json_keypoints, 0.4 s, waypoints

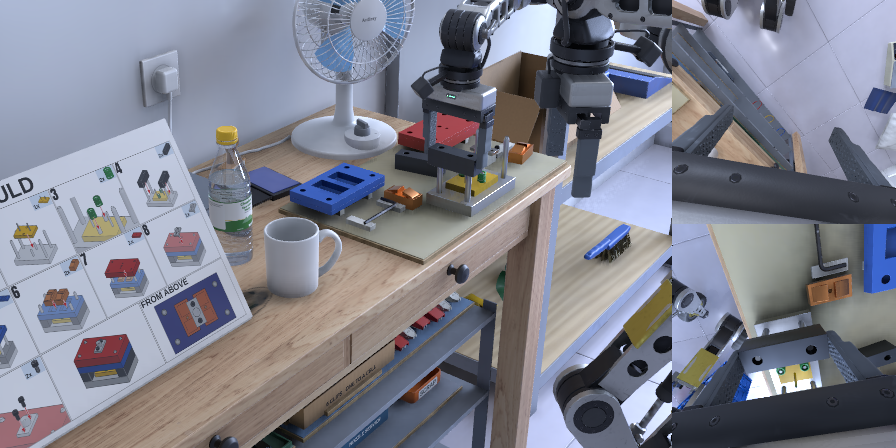R 392 -226 110, 0 0 -100, 76 -66 0, 90. L 339 219 282, 0 0 -100, 0 100 0, 110. Base. Camera 668 1279 754, -5 -89 -46, -100 5 0
{"right": {"points": [391.9, -226.0, 229.7, 350.5, -190.2, 109.6, 433.6, -262.2, 109.8]}, "left": {"points": [338.9, 219.4, 402.4, 339.0, 284.4, 282.4, 339.1, 154.4, 282.4]}, "base": [0.0, 0.0, 0.000]}

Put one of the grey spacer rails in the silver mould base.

{"right": {"points": [391.5, -225.8, 189.9, 354.2, -193.4, 69.7, 429.6, -258.8, 70.1]}, "left": {"points": [338.6, 219.6, 402.5, 338.7, 284.6, 282.5, 338.8, 154.6, 282.5]}, "base": [-0.1, 0.1, 0.000]}
